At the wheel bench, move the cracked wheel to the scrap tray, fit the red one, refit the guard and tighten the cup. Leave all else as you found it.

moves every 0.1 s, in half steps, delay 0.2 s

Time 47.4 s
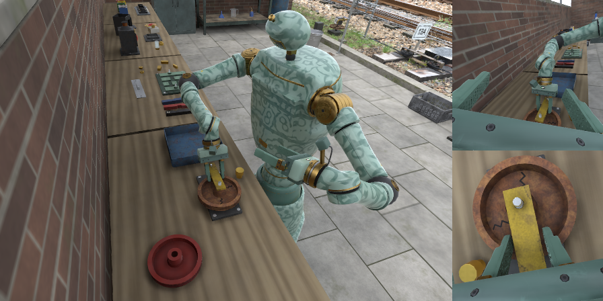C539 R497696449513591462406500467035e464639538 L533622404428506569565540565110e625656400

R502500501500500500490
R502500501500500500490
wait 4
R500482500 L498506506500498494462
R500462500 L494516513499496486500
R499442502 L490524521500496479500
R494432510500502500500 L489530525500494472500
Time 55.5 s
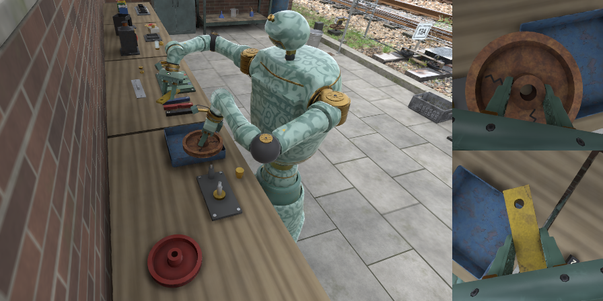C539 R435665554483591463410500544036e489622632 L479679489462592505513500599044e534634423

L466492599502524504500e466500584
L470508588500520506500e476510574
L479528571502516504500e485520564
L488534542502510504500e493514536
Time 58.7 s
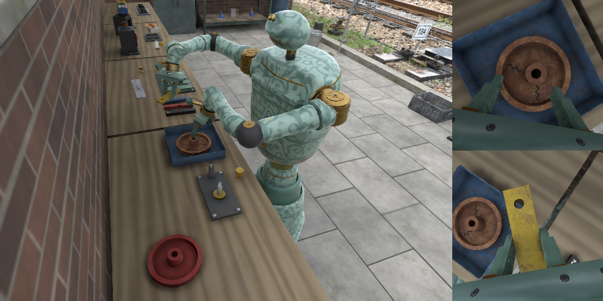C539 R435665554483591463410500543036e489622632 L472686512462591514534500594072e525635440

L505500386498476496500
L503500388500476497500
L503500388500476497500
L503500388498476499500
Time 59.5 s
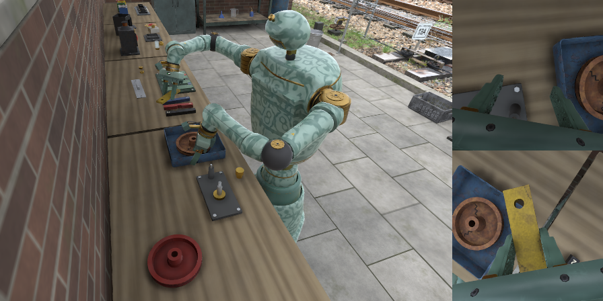C539 R435665554483591463410500543036e489622632 L473684463462593500499500600072e544633411

L503498388497478500500
L502498389499478502500
L502498389497476503500
L503500388497476503500
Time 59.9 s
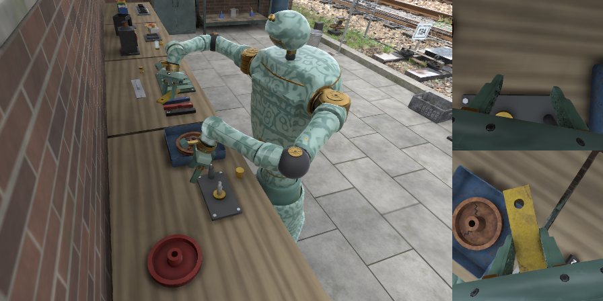C539 R435665554483591463410500543036e489622632 L474684438463593492482501598072e554632402

L502498389497476503500
L503498388497476503500
L503498388499476504500
L502500389499476504500
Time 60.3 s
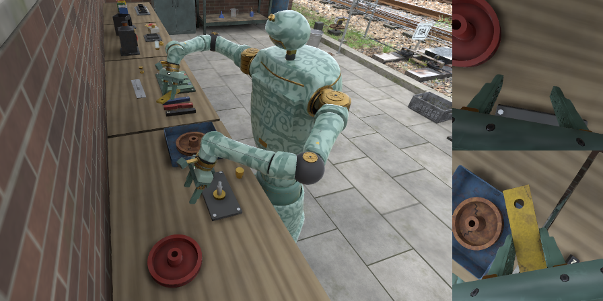C539 R436665554483591463410500543036e489622632 L474684413463592485464501593072e562632397

L501502391499478504500
L494514398498480506500
L488530412496484505500
L484540442497490503500
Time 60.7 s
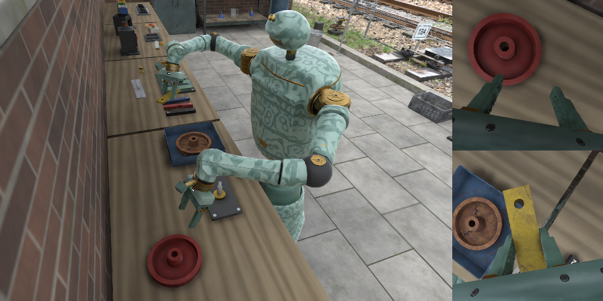C539 R436665554483591463410500544036e489622632 L475684388464591478448500585072e567632395

L483538470
L491524489
hold
hold
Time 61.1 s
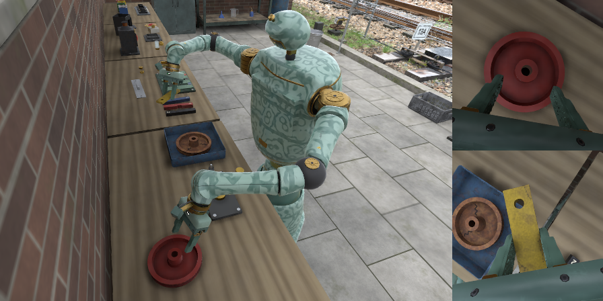C539 R435665554483591463410500544036e489622632 L472692374464590474441500581072e563636397

hold
hold
hold
L494518495
L488536487
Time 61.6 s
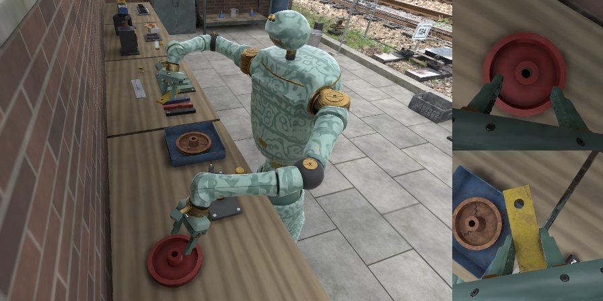C539 R435665554483591463410500543036e489622632 L472693374464590474441500581072e563637398

L483548483
L482548484
L483544489
L485536490
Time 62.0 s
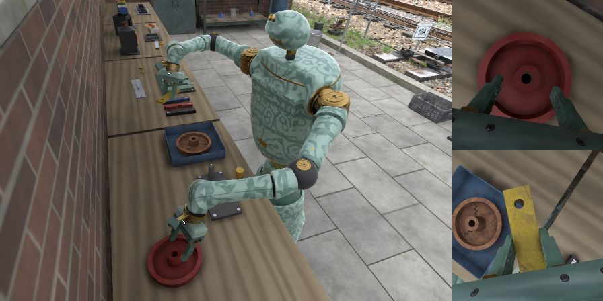C539 R435665554483591463410500544036e489622632 L469700371464590474441500581072e559641401

L492522494
hold
hold
L500498500500498500500
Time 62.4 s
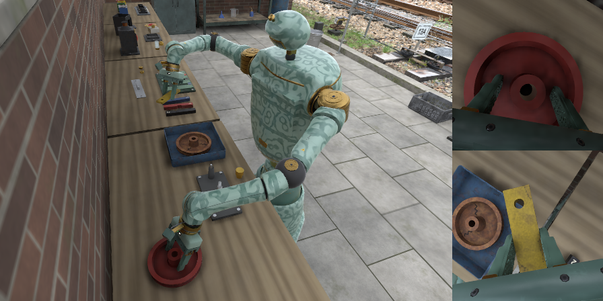C539 R435665554483591463410500543036e489622632 L466708369464590474441500581072e553645406

hold
hold
L502498501500500500460
L502498501500500500460
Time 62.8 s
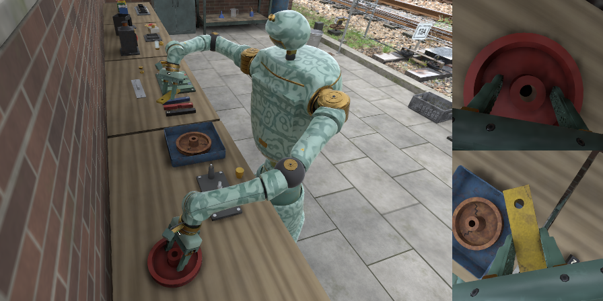C539 R435665554483591463410500544036e489622632 L466708369464590474441500580072e553645406

L501498498500500500460
L500498500500500500490
L500494500500502500490
L502474501499502502490
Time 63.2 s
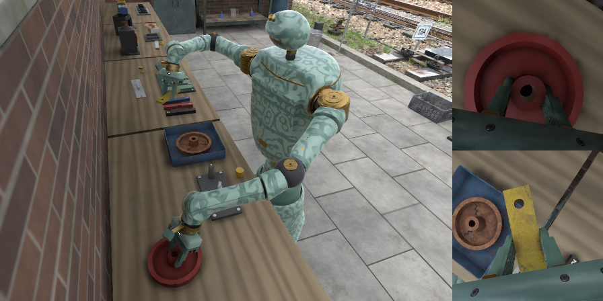C539 R436665554483591463410500543036e489622632 L466708369465590474440500580042e553645406

L502450501
L500416500499500502500
L503384503499498502490
L505378510499500502490
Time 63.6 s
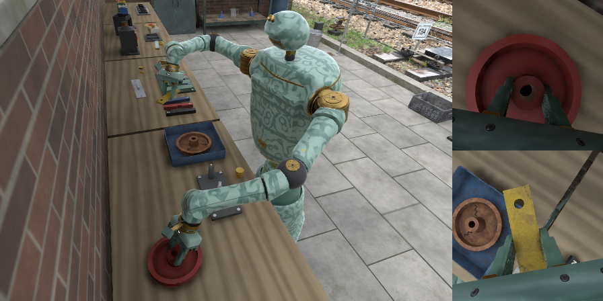C539 R435665553483591463410500544036e489622632 L466704369465590474441500581041e554643404

L512394520500504503490
L524424549500508503500
L539446578499510502500
L548466595499512502500
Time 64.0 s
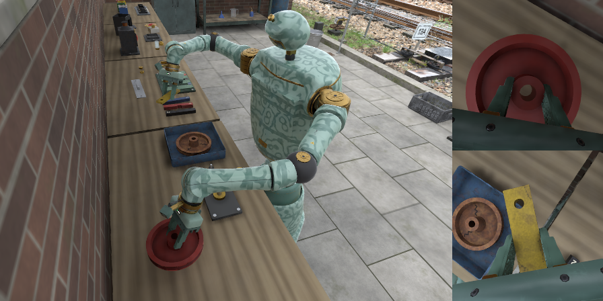C539 R435665554483591463410500543036e489622632 L468684372465590475443500582041e558633400

L549476599500514503500
L551484601502516501500
L551484601502516501500
L551482601500516503500
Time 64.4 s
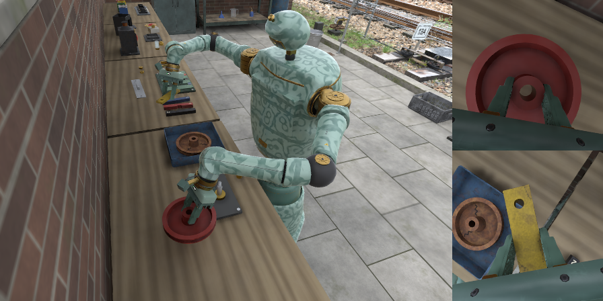C539 R435665554483591463410500543036e489622632 L477681392463590478451500587041e568630394

L551482601500514503500
L551484601500514503500
L551484601500516503500
L551484601500516503500
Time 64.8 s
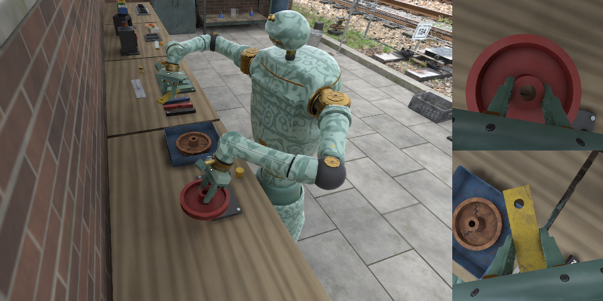C539 R435665554483591463410500543036e489622632 L488681414460590483460500592041e574630392

L546486594500514503500
L534498568500510503500
L520508538499506502500
L510504516
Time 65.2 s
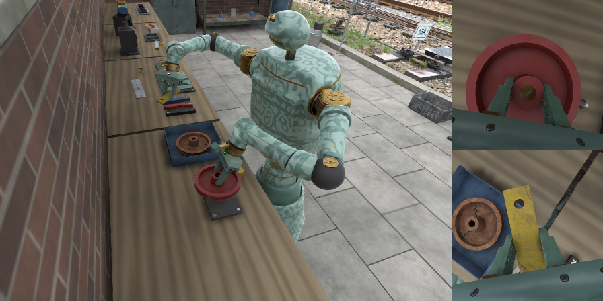C539 R435665554483591463410500543036e489622632 L497681434458590487470500596041e574631392

hold
hold
hold
hold
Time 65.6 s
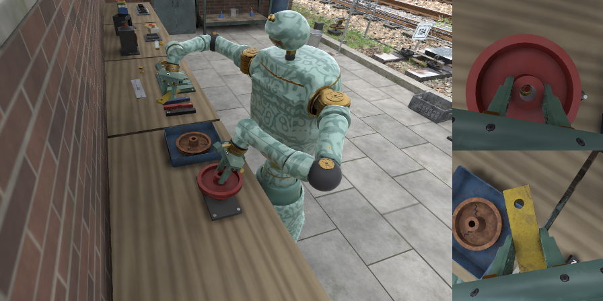C539 R435665554483591463410500543036e489622632 L499684437458590487472500596041e573633393

L503486503500500503500
L503496503
L503512505
L503522505
L503524503
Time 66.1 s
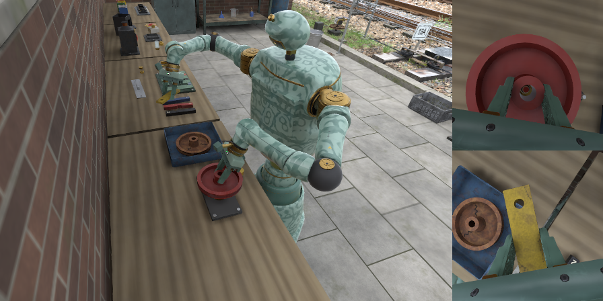C539 R435665554483591463410500543036e489622632 L499684437457589488472500596041e573633393

L504514501
L506498502
hold
L505488504
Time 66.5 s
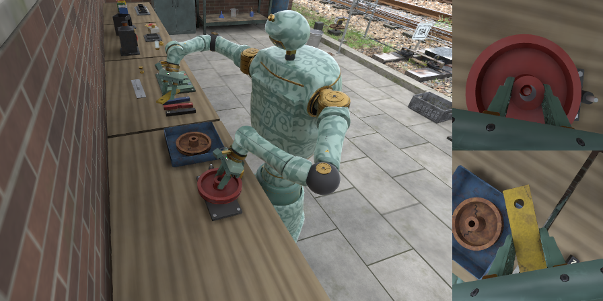C539 R435665554483591463410500543036e489622632 L499692437458590487472500596041e573637393

hold
L503500503
L503522503
L506532502
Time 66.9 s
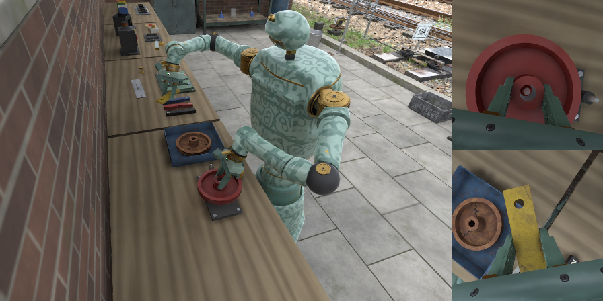C539 R435665554483591463410500543036e489622632 L498692437457590487472500596041e573637393

L505528504
L503512503
hold
L506492502
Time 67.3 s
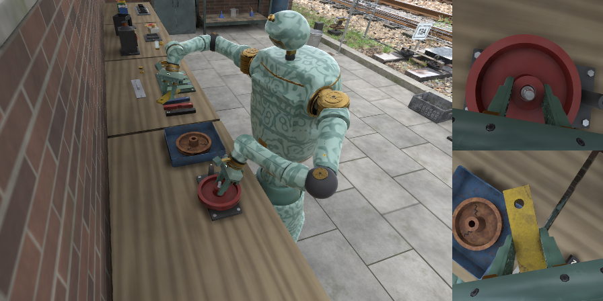C539 R435665554483591463410500543036e489622632 L498701437457590487472500596041e573642394

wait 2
L503502503500500500531
hold
L504504501501500498500
hold
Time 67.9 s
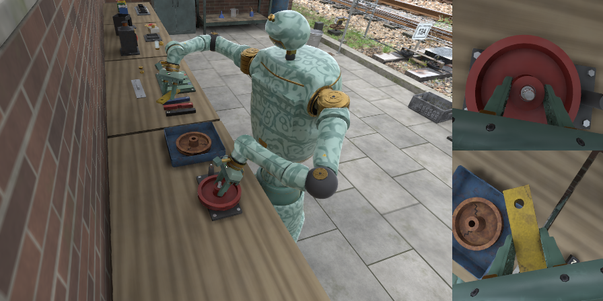C539 R435665554483591463410500543036e489622632 L498701438457589487472500596062e573643395

R508498491500498500500 L507490501
R519500471502494501500 L516470503
R533502449502488501500 L526446506
R545506425501484498500 L536428507
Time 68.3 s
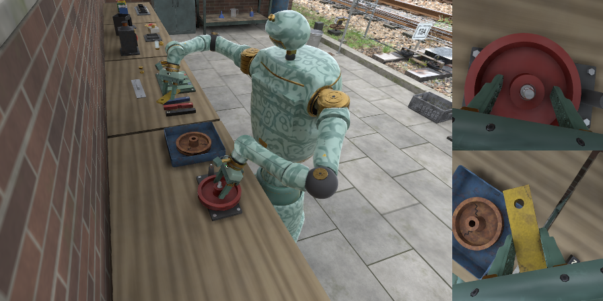C539 R436666553483591463410500543036e489622632 L499700438457590488472500596072e574642394

R552508413501482498500 L543422499500498500500
R555510410502480501500e447496448 L546424486500494497500
R555510410500480500500 L548442459500486497500e551456483
R553508409500480500500 L542472426500476497500e572472483
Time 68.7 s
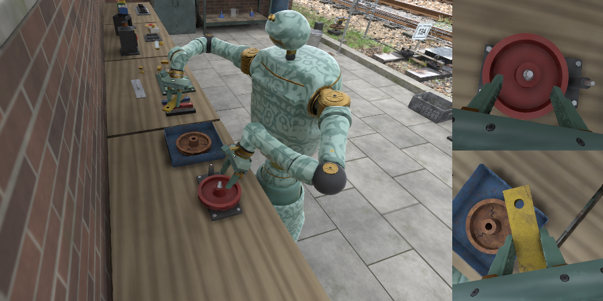C539 R445668538487592463406500533036e480623625 L506686439457589487472500596072e577635391

R556510409501480498500 L539496405503472497500e586490489
R555510410501480498500 L535506396503470497500e585494493
R554508412500480500500 L534506398500470497500
R552508411497480500500 L536504399498470499500
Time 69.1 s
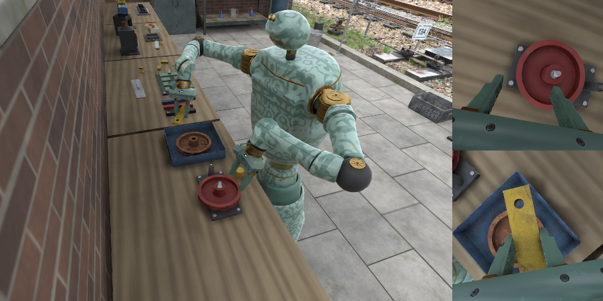C539 R457671518493593463402500518036e469622611 L515679425461590482457499590072e592629388

R552508411497480500500 L534504398497470500500
R553510409498480499500 L534506398497470500500
R553510409498480499500 L536506399499470502500
R553510409497480500500 L534504401499470502500
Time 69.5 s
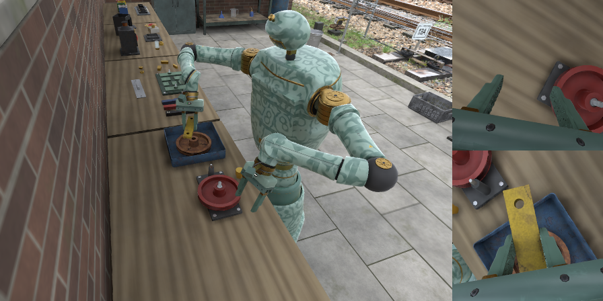C539 R468674498499593462400500503036e460624591 L523680402467591474438500578072e608628388

R552508411497480500500 L530502412496474502500
R552508411497480500500 L523504436496482502500
R552510411497480500500 L514502462499490502500
R552510411497480500500 L504498485
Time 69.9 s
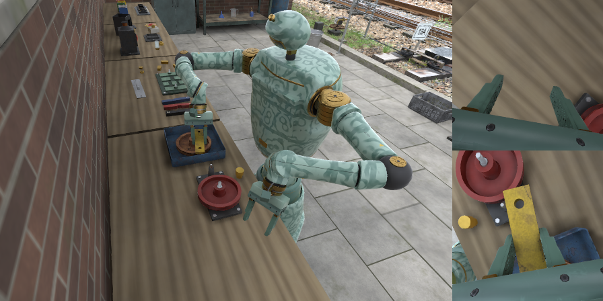C539 R480677478505593462401500488036e456626568 L530682380472590466422500563072e617627390

R551514412496482499500
R546522418494484500500 L502498501
R535530440497488500500
R517536470497492500500 L502498501500498500500
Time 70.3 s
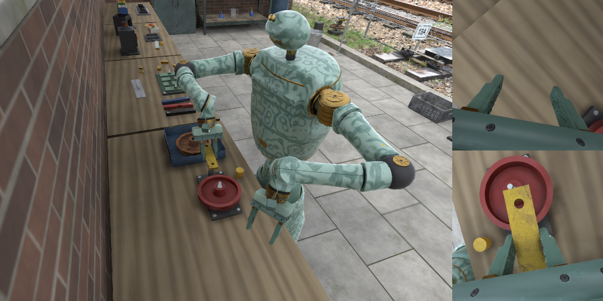C539 R492680458511592462404500473036e460629547 L532682375473590465420500559072e618627390

R504532493
hold
hold
R500496500
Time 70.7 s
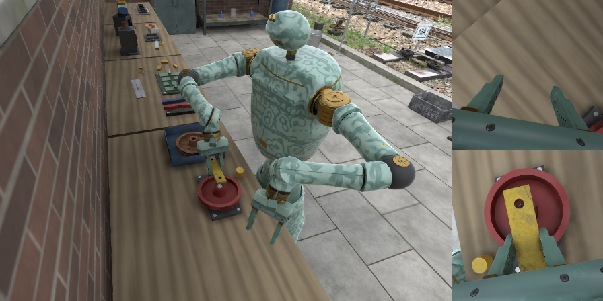C539 R497688449513591462406500467036e463634538 L532682375474590464419500559072e618627390

hold
R499502502
R499512502500502500500
R500520500
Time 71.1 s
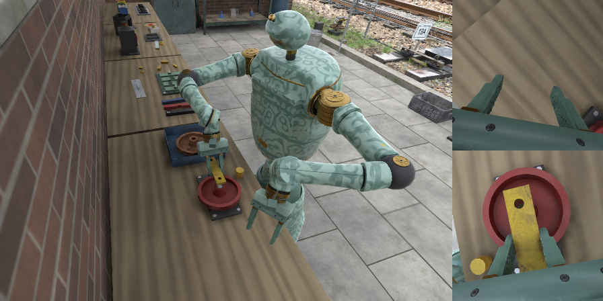C539 R497688449513591462406500467036e463634538 L532682375474590464419500559072e618627390

R503520500
R500524503
R500528500
R500518500
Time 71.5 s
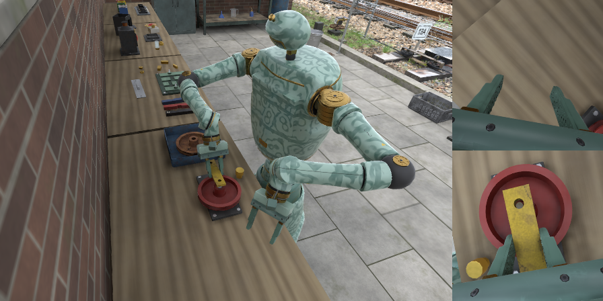C539 R497692449513591461405500467036e464637539 L532682375474590464419500559072e618627390

hold
hold
hold
R500504500498500499524
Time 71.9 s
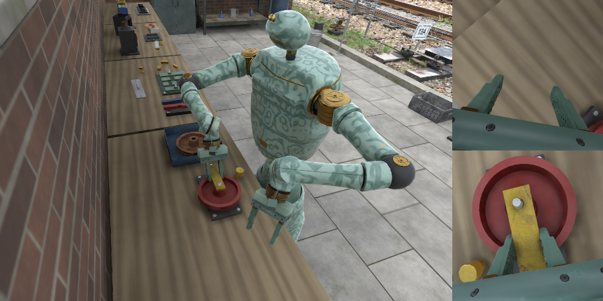C539 R497696449513592462405500468036e465639538 L532682375474590464419500559072e618627390

hold
hold
hold
R500488506
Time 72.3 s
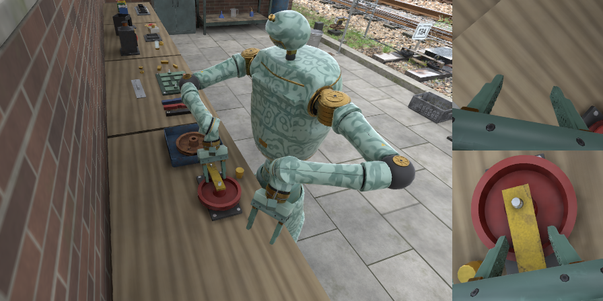C539 R497697449513591462405500468060e465640538 L532682375474590464419500559072e618627390

R497470513
R498450524502494504500
R506434534504486508500
R528442542510464516500
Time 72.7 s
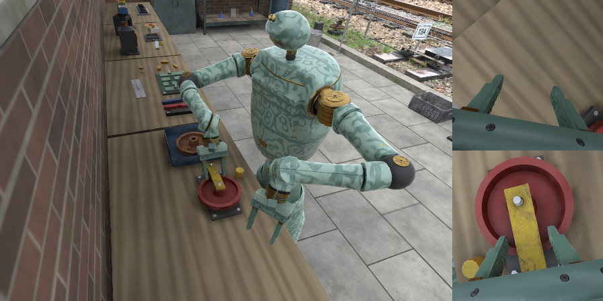C539 R496693451513591462406500467060e464638540 L532682375474590464419500559072e618627390

R559466548518432528500
R582486549526410535500
R588494548530402533500
R580510544529404525500
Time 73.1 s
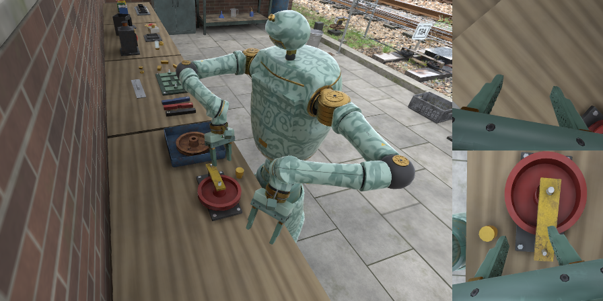C539 R505683460509596475425490435060e462625539 L532682375474590464419500559072e618627390

R567534538525408516500
R546548526518424510500
R521546512507452504500
R506534505503476500500
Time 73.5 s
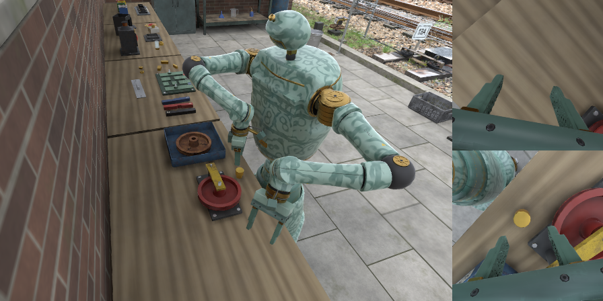C539 R521688469501600498487498401060e472614523 L532682375474590464419500559072e618627390

hold
R500502500
hold
hold
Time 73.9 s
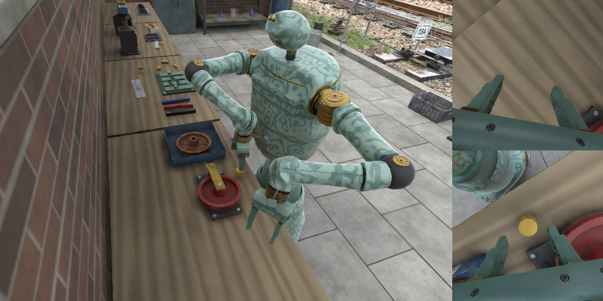C539 R522694470500600500504500400060e474616519 L532682375474590464419500559072e618627390

R502518501
R502538501
R502550501
R502554501
R502550501
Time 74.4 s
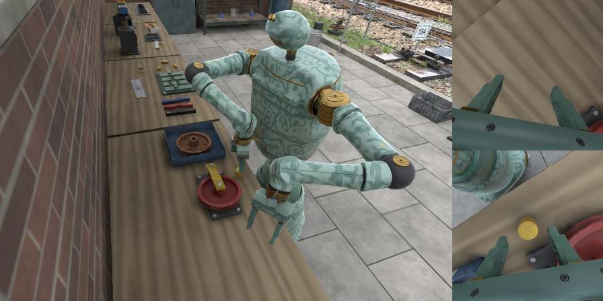C539 R522698470500600500503500400060e474619519 L532682375474590464419500559072e618627390

R502540501
R502522501
hold
hold
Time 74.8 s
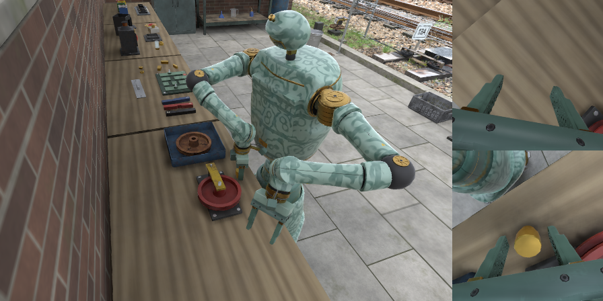C539 R523709470500600500503500400060e476626518 L532682375474590464419500559072e618627390

hold
R500498500500498500460
R500498500500498500460
R502498501500500500460
